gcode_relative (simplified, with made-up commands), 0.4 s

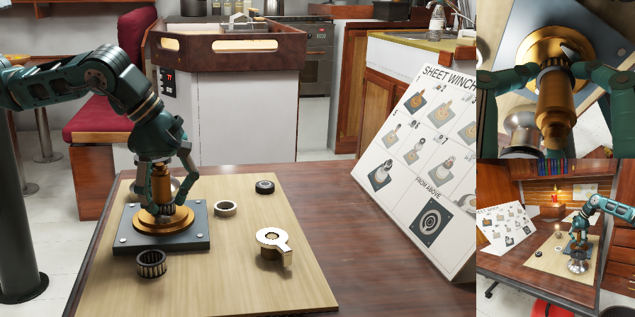R 454 -71 70, 0 0 -100, -98 -18 0, 40, tips 0 -29 152, 24 14 152, -24 14 152. Base. Camera 630 -761 417, -5 93 -36, 100 6 -1

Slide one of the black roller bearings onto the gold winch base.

G91 G1 X-0.7 Y0.3 Z3.8 A0.0 B0.0 C0.0 S43.8
M100 (thumb) 0.0 -16.0 4.8
M100 (index) 18.0 11.8 8.0
M100 (middle) -17.2 10.7 7.6
